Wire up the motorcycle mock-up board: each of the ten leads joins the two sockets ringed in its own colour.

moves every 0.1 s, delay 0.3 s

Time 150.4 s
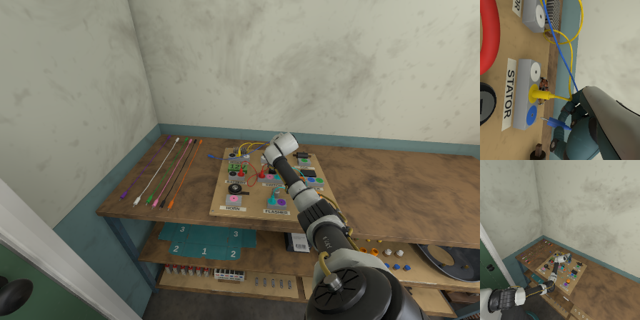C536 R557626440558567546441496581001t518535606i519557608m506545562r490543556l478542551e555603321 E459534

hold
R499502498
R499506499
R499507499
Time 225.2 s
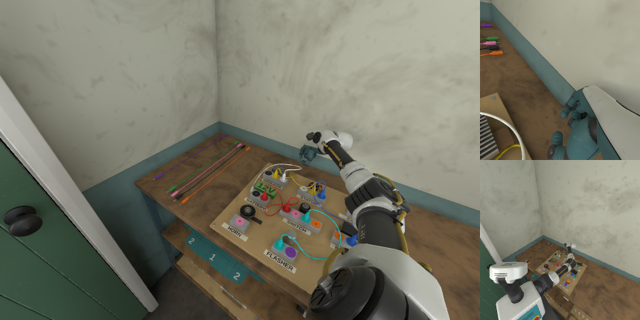C536 R580634423465594503506499600012t517527606i517566607m506543574r490540566l479539560e581581317 E459534

hold
R498498497500500500500
hold
hold
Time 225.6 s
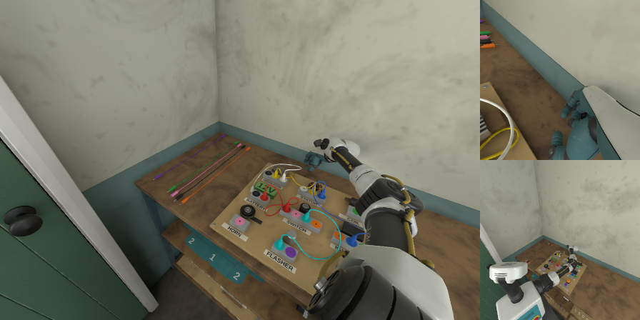C536 R583637421463593503509500600012t517527606i517566607m506543574r490540566l479539560e583579316 E459534

hold
hold
R491491501498499494500t500496500i500504500
R483484505497498488500
R481479506497498485500
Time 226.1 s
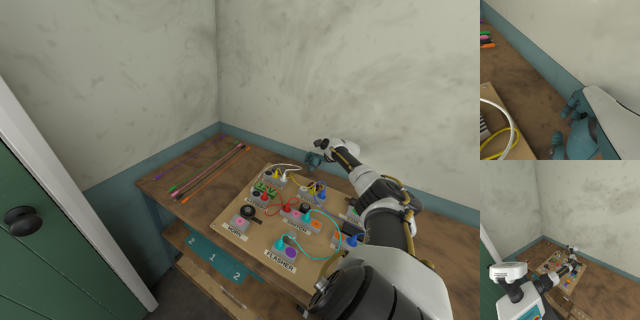C536 R583637421463593503509500600012t517527606i517566607m506543574r490540566l479539560e583580316 E459534

R483478505497500484500
R485475504496502484500
R487474502496503483500
R488474500497505482500
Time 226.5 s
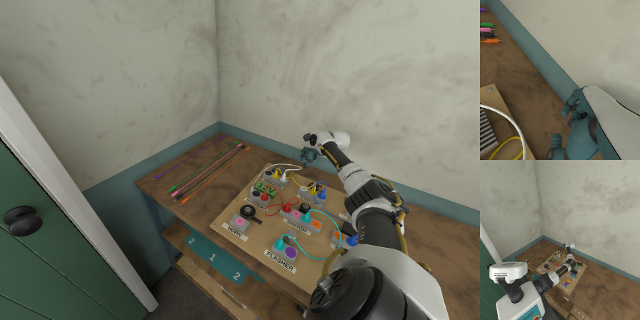C536 R577630424481598498507503600018t517524606i517570607m506543574r490540566l479539560e578583319 E459534

R487474497497506482500
R486475494497507482500
R485477491497508482500
R483480488496509483500
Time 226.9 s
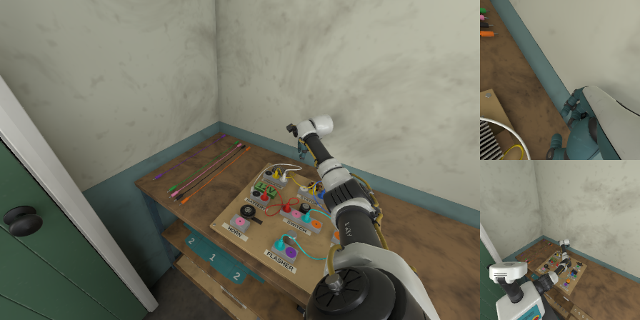C536 R573620425506600493515506599018t517524606i517570607m506543574r490540566l479539560e566587325 E459534

R481483485496510483500
R480487483496509483500
R480491481495509483500
R478495479495510484500
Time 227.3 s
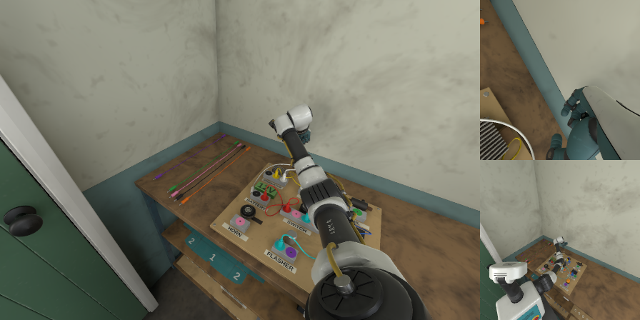C536 R566611420529595486530505595018t517524606i517570607m506543574r490540566l479539560e552591329 E459534

R476499477495510484500
R475504475495509483500
R475507473495509483500
R475509472495509483500
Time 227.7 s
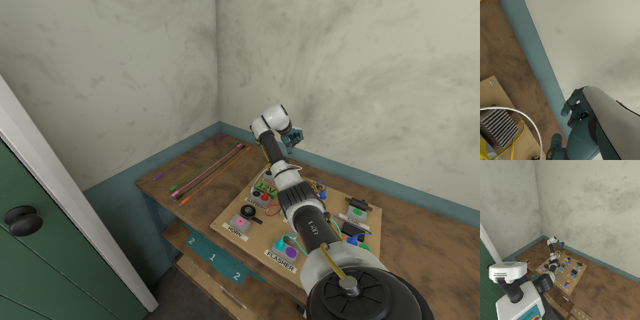C536 R558609412547585474544503590018t517524606i517570607m506543574r490540566l479539560e538596329 E459534

R477512474495508485500
R488525481496505490500
R501533490
R506524495
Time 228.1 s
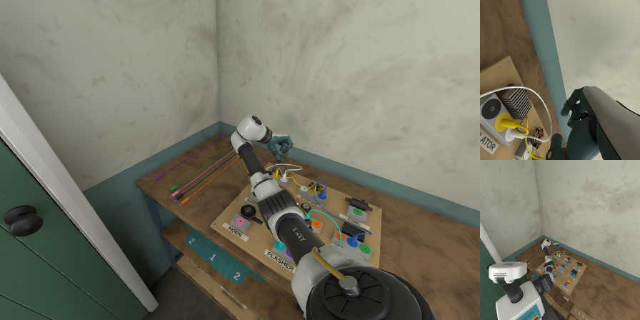C536 R548613401561569462555497584018t517524606i517570607m506543574r490540566l479539560e526603325 E459534

R503507497
hold
hold
hold
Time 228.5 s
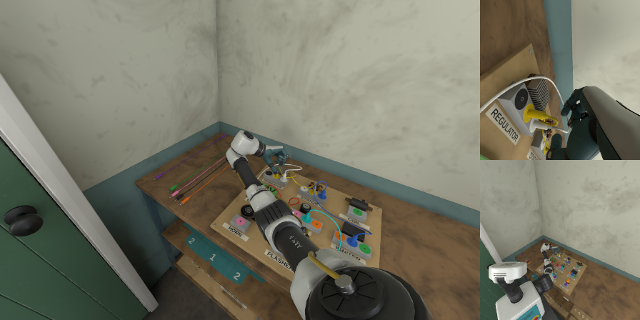C536 R549623398563567460556497583018t517524606i517570607m506543574r490540566l479539560e526607322 E459534

hold
R505508498501500500500
R510518496
R512520494
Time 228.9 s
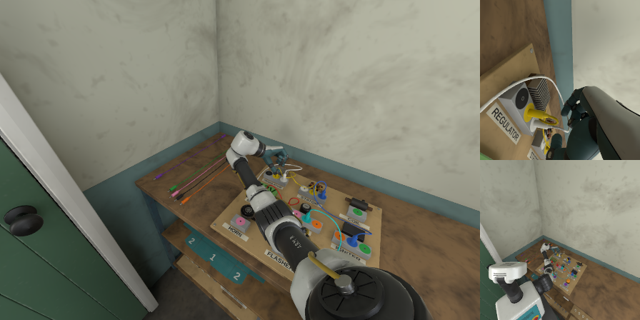C536 R548623398563567460556497583018t517524606i517570607m506543574r490540566l479539560e526607322 E459534

R510514494
R507508494
R505504495
R503502497
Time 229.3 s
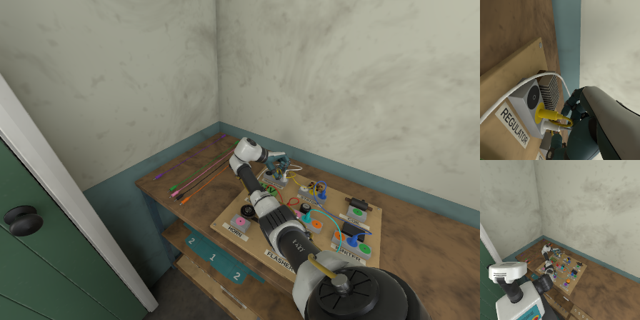C536 R553631397563567461556496583018t517524606i517570607m506543574r490540566l479539560e530610320 E459534

R501500498
Rm500501502
hold
R500499498t499495500i499506500
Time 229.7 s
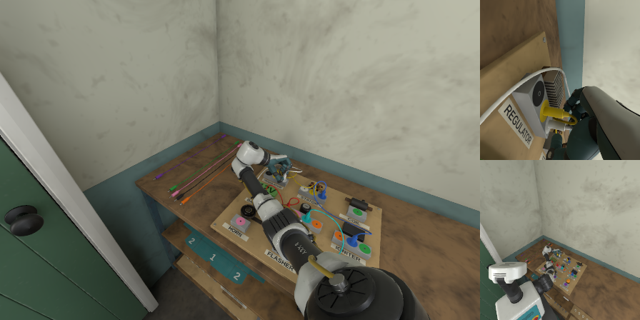C536 R554632396563567461556496583018t517524606i517570607m506543573r490540566l479539560e532611319 E459534

R497495500t499494500
R493488503m499500502
R489477506
R486468507
R487461506
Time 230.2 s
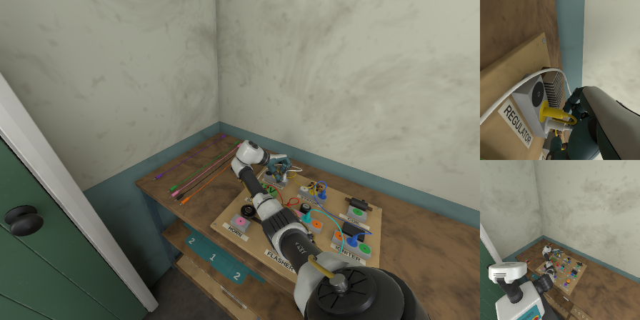C536 R552630397563567460556496583027t516518606i516576608m506544575r490540566l479539560e530610320 E459534

R490458504m501500499
R494457502
R496462501500500501500
R498478502501497508500
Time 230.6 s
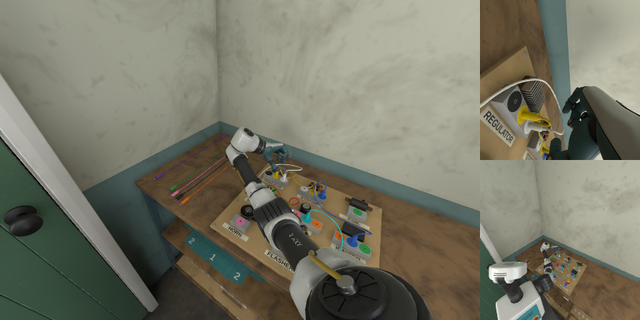C536 R547616400563567460556496583027t516518606i516576607m506544575r490540566l479539560e524603325 E459534

R500495505501494514500
R501503506501493517500
R499504505501493518500
R497503504501492518500
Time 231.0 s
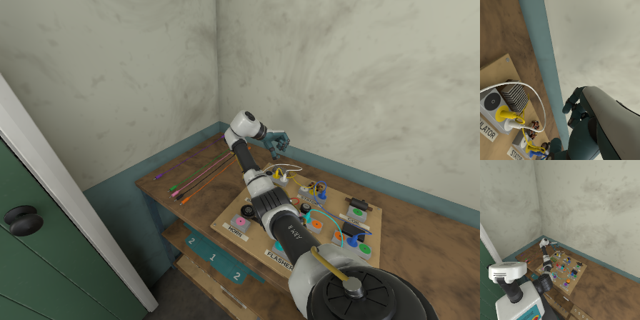C536 R546607402557574464553501585027t516518606i516576607m506544574r490540566l479539560e525599328 E459534

R495503503501492518500
R493502501500492518500
R492502500500491517500
R491501498500490517500
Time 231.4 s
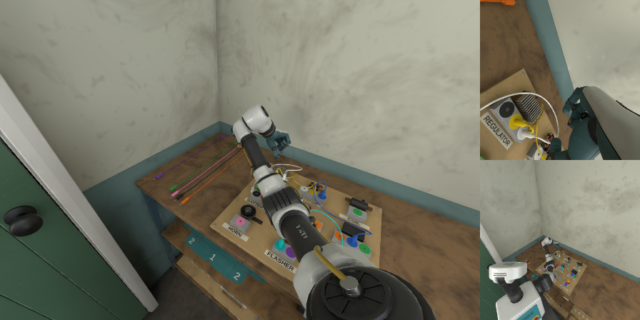C536 R544610405540587470541513590027t516518606i516576607m506544574r490540566l479539560e533599328 E459534

R489501495499490517500
R487501491497490517500
R485501488495490517500
R483501483494491516500
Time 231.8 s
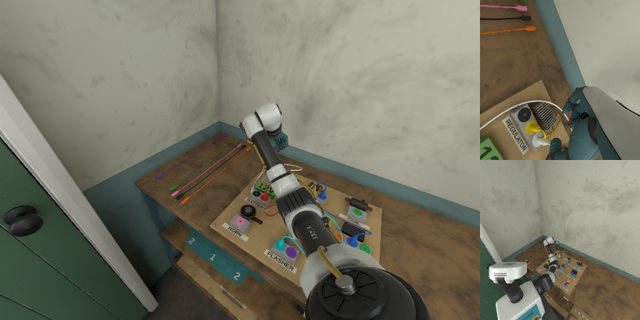C536 R540611405521594473524522595027t516518606i516576607m506544574r490540566l479539560e544598327 E459534

R481503478492491516500
R480507473490491514500
R480510471488491513500
R481512470487492512500
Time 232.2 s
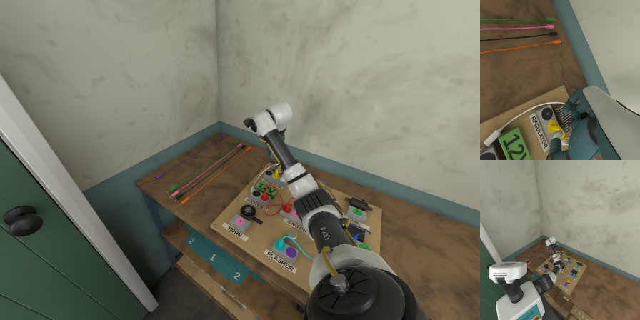C536 R532613398503594467504533594027t516518606i516576607m506544574r490540566l479539560e556597325 E459534

R483511472488494510500
R490507482493496506500
R496502493497499503500
hold
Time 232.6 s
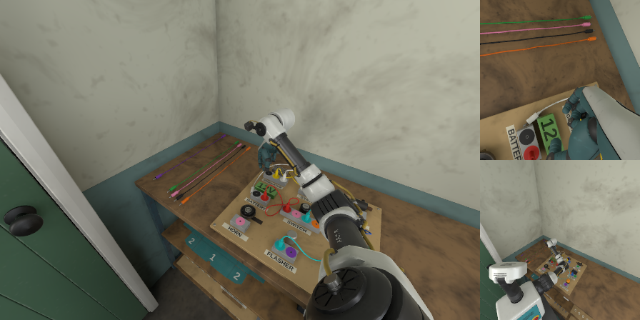C536 R523618386493587451486548587027t516518606i516576607m506544574r490540566l479539560e565595322 E459534

R500498499
hold
R500499498t499495504i499506505
R501505499t499491511i499509513
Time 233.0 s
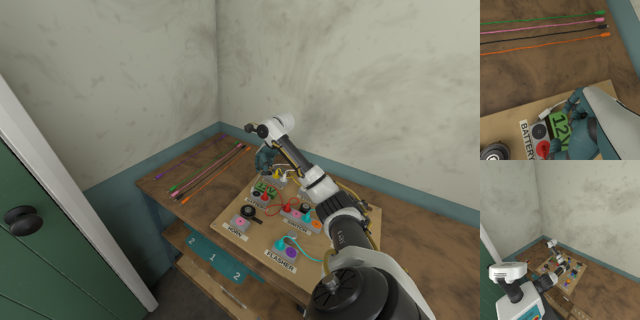C536 R522619384492585448484550585027t516518606i516576607m506544574r490540566l479539560e566595321 E459534

R501512500501499500500t499489513
R501516499i500505507
R501515498t499497504
R501513498
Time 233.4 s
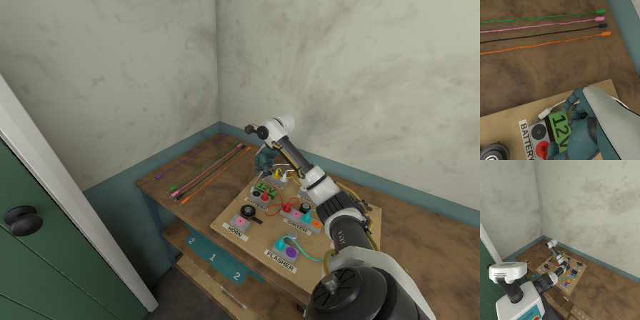C536 R523622384492585448484550585041t515509617i515585619m506544574r490540566l479539560e567595320 E459534

R500511499
R500511498t501500500
R500510498
R499508498
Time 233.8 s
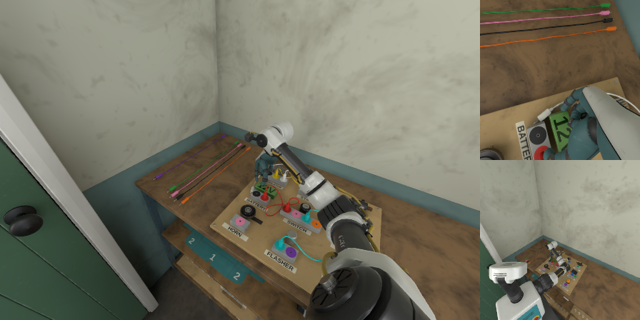C536 R523628384492585449484550585045t514506621i515587622m506544574r490540566l479539560e567598319 E459534

R498506498
R495503495
R491500493
R487498492
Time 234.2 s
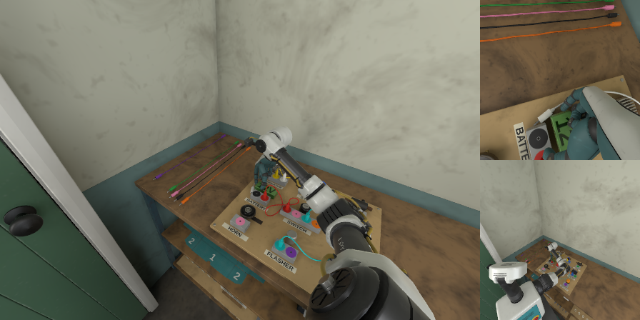C536 R523633384492585449483550585045t516506621i515587622m506544574r490540566l479539560e567600318 E459534

R486498493
R485498493
R485498493
R486498493
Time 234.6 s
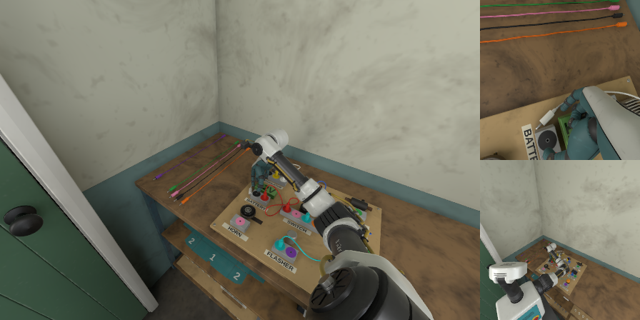C536 R518633381492586449484550585045t516506621i515587622m506544574r490540566l479539560e564602317 E459534

R486498494
R487498496
R487498498
R487500501
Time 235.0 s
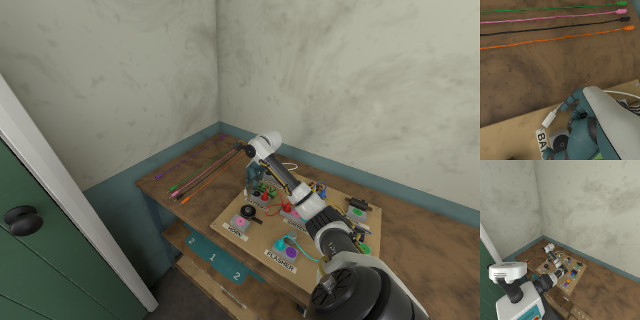C536 R511633379492586449483550585045t516506621i515587622m506544574r490540566l479539560e559606317 E459534

R488502503
R490505504
R491505504
R490503505
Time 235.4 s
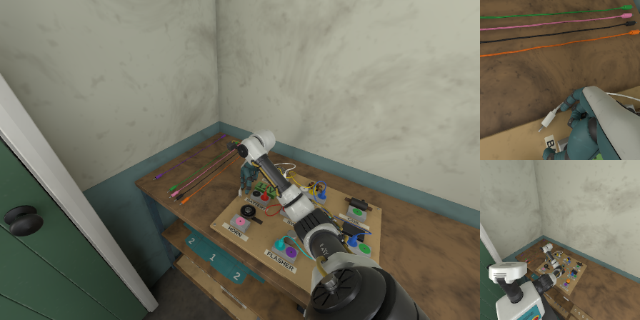C536 R506634380492585449483550585045t516506621i515587622m506544574r490540566l479539560e551609317 E459534

R490500506
R489499506
R488499506
R488499506
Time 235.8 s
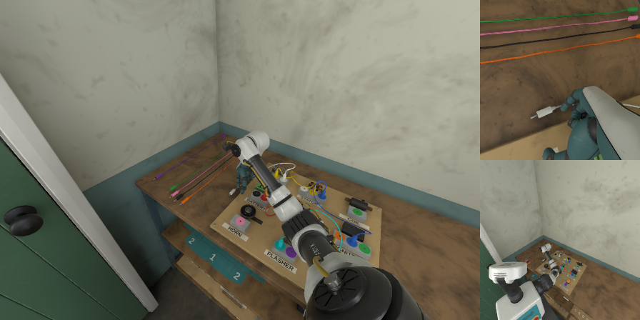C536 R503636383492585449483550585044t516506621i515587622m506544574r490540566l479539560e544611318 E459534

R489496506
R488487502
R493476500
R494480499
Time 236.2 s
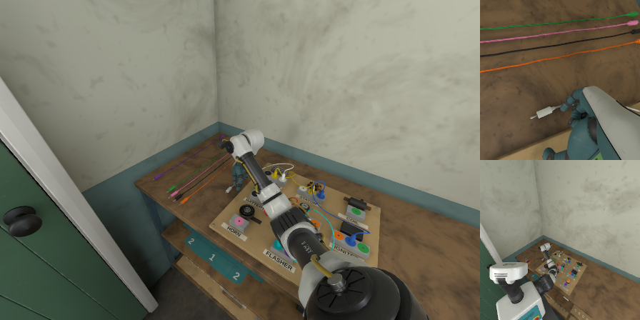C536 R497635386492585449484550585044t516506621i515587622m506544574r490540566l479539560e534610320 E459534

hold
R503499500
hold
hold
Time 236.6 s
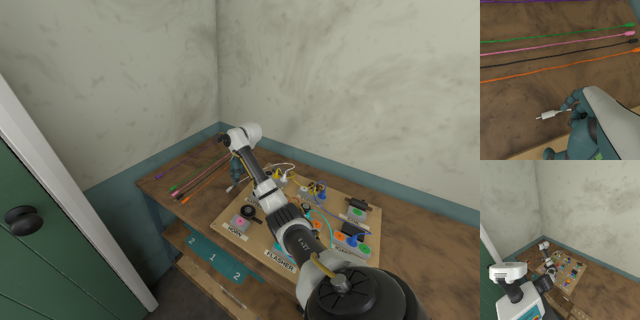C536 R498630386492586449483549585044t516506621i515587622m506544574r490540566l479539560e535608322 E459534

hold
R500499498
R501499497
hold
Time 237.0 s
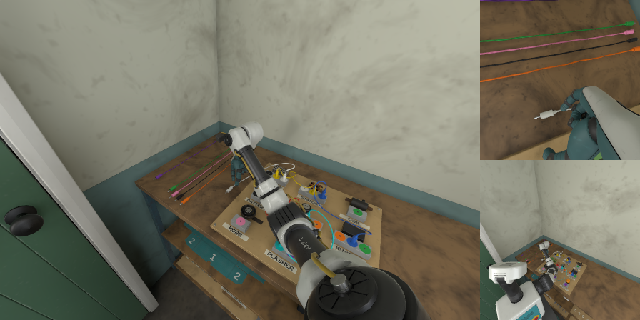C536 R498630386492586449483550585044t516506621i515587622m506544574r490540566l479539560e535608322 E459534

hold
hold
hold
R503491505502495503500t500505495i500491488
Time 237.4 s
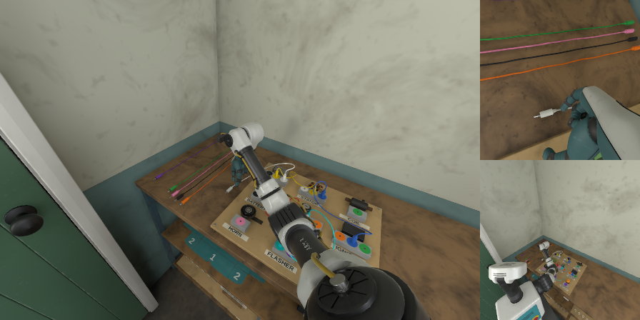C536 R499630386492585449483550585044t516506621i515587622m506544574r490540566l479539560e536608321 E459534

R506484510504490506500t501512486i501489486
R509475510505487508500t500511487i501491489
R510470505503486507500t500509491i501491496
R510467502503486506500t501507497i501494499
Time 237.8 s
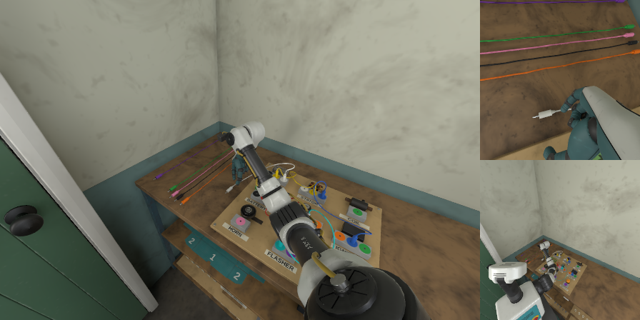C536 R500627388492587450475546585033t516513615i516578611m506544574r490540566l479539560e539606323 E459534

R509469500503487505500t501504499i501495500
R506479500502492504500i500496500
Ri500497500
Rt500503500
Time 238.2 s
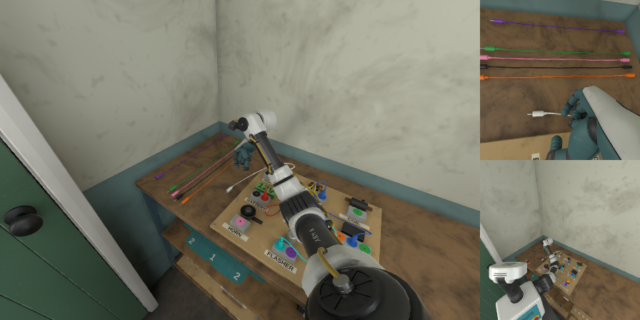C536 R504615390494588453455539580019t517523606i517570608m506544574r490540566l479539560e545599327 E459534

Rt500504500
R500498498t500501500i500498500
Rt500505499i501493498m500500498r500500498l500500498
Rt500502499i500498499m499500500r499500500l500500499 B501504500
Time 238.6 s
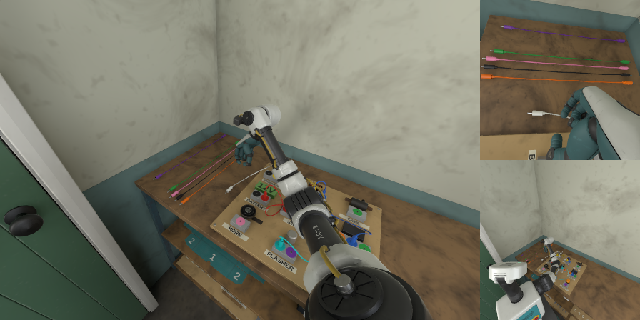C536 R505613390494588453452538579015t517526606i517567608m506544574r490540566l479539560e546598327 E459534

Rt501501500i500502500m500500501r500500501 B504515500
Rt500499501i499504501l500500501 B507530500
R494496496500499499500t500499501 B510543500
B512551501
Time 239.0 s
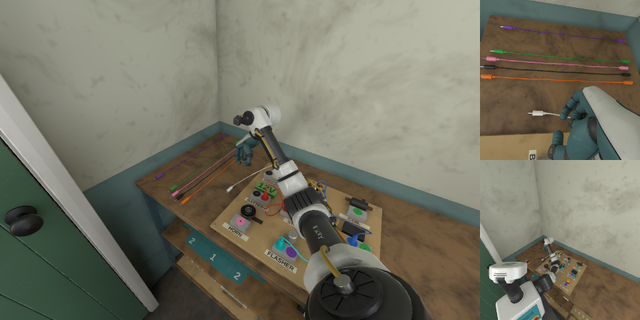C536 R504614390493588453452538579011t517528605i518564607m506544574r490540566l478539559e544598326 E459534

B513551501
B512547500
B509535500
B505520500
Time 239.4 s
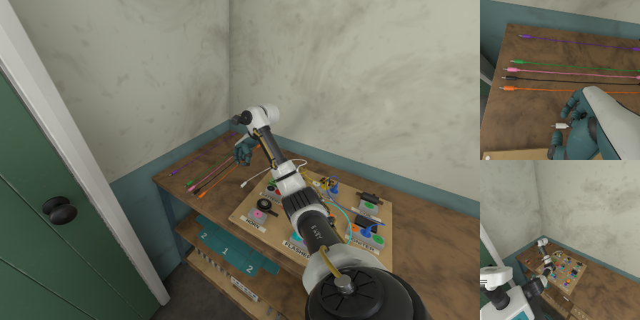C536 R504613390495588453452539579013t517528606i517566607m507544575r490540566l478539560e545598328 E459534

hold
hold
hold
hold
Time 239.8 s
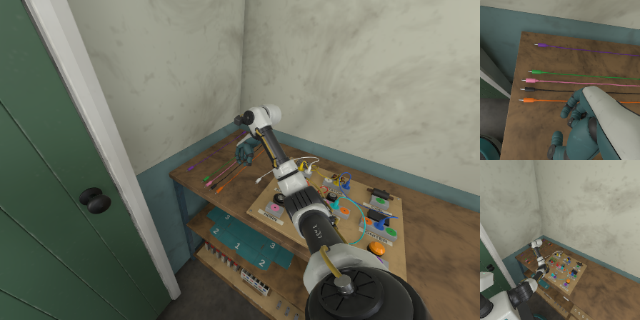C536 R506613391494588453452539579013t517528606i517566607m507544575r490540566l478539560e547597328 E459534

hold
hold
hold
hold
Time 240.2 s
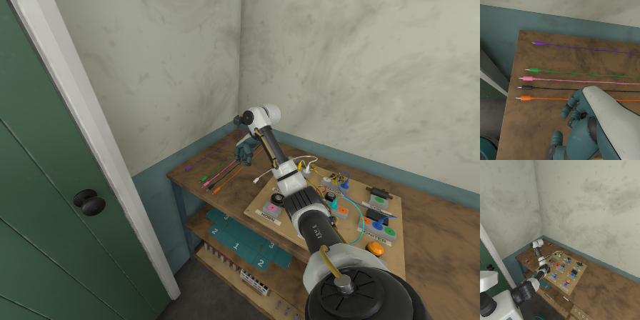C536 R504613390494588453452539578013t517528606i517566607m507544575r490540566l478539560e545598327 E459534

R502499499
hold
R501499499
R508507508502494504500
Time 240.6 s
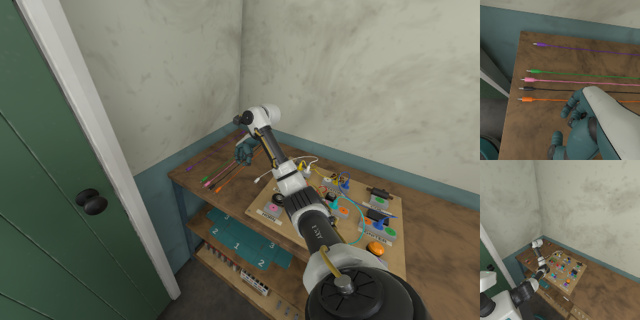C536 R505613390494588453452539578013t517528606i517566607m507544575r490540566l478539560e545597327 E459534

R519517519504488508500
R526523524506486511500
R527525523507487512500
R527526518508488512500
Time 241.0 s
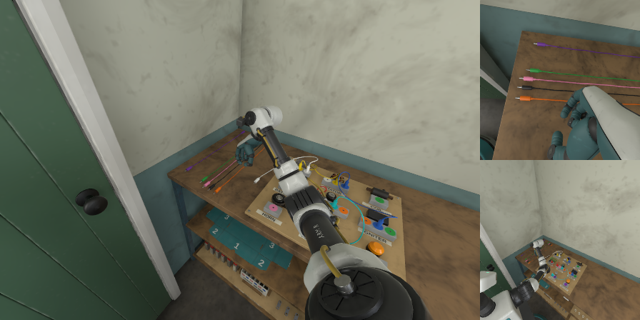C536 R510619396493589455440532574013t517528606i517566607m507544575r490540566l478539560e548596328 E459534

R526526514510489512500
R525526509511490512500
R523524506510491511500
R515515503507494507500
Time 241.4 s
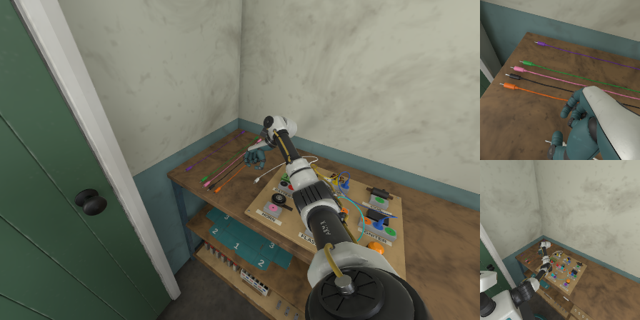C536 R519629403485591462426515565013t517528606i517566607m507544575r490540566l478539560e553592328 E459534

R505504500
hold
hold
hold
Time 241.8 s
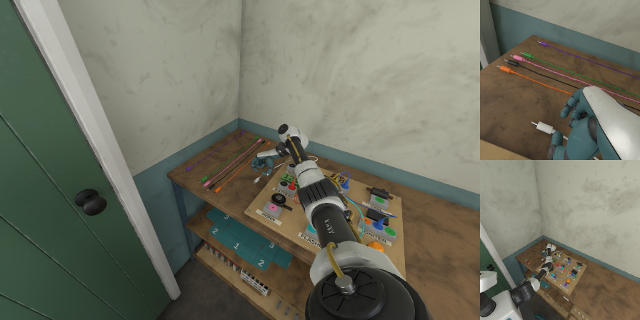C536 R525637406478593470419500559013t517528606i517566607m507544575r490540566l478539560e554590328 E459534

hold
R498498497
hold
R498497497
hold
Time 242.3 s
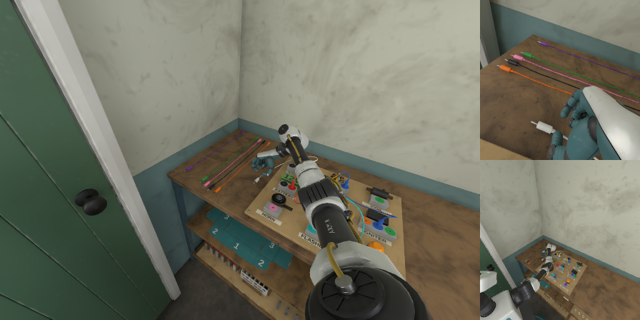C536 R525637406478593470419500559013t517528606i517566607m507544575r490540566l478539560e554591328 E459534

hold
R495504491500502500500
R490510486500504500500
R492515488
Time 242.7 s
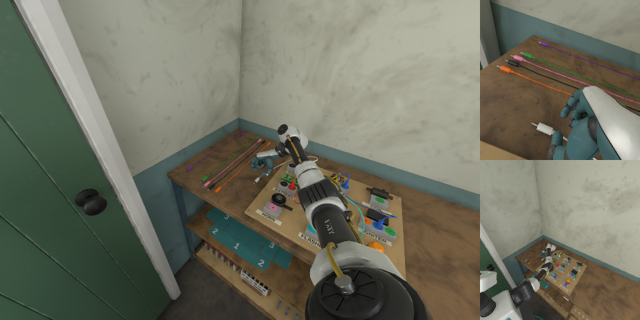C536 R525636406478593470419500559013t517528606i517566607m507544575r490540566l478539560e554591328 E459534

R497515494
R499511498
R499506499
R499501499
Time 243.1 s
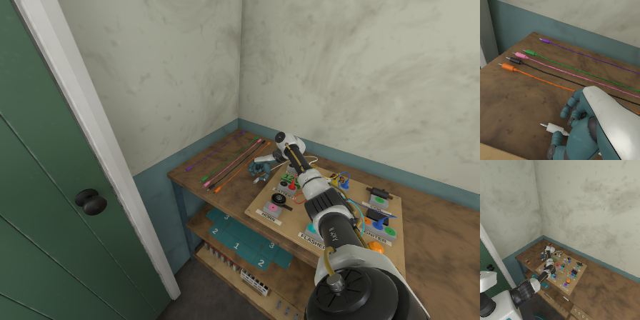C536 R522643403477593471422500562013t517528606i517566607m507544575r490540566l478539560e559596324 E459534

R498499499
R498498499
R497498499
R499500499
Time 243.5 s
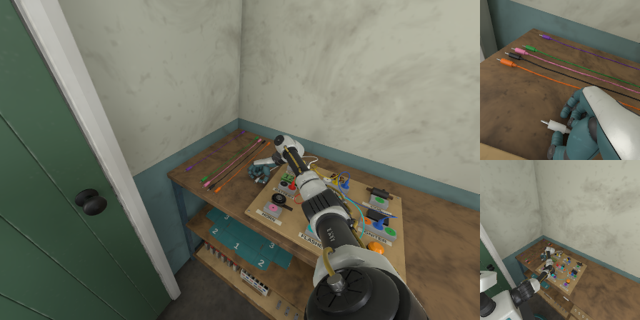C536 R522645403477593470422500562013t517527606i517566607m507544575r490540566l478539560e557596324 E459534

R501501498
R501501497
hold
hold
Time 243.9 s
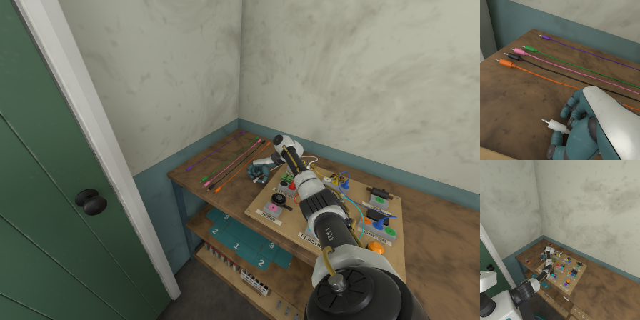C536 R521645404477593471422500562013t518528606i517567607m507544575r490540566l478539560e556596325 E459534

Rt500504501i501496501
hold
Ri500495500
Rt499503500i500495500
Ri500495500
